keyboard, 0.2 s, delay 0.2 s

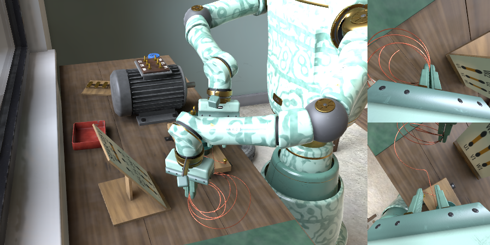R 96 589 921, -3 96 -28, -100 -2 3, 30. L 20 652 781, 3 99 16, -92 -3 40, 2. Base. Camera 716, 0 49 87, 100 0 0

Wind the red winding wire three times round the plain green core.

R> a1 f18 s7
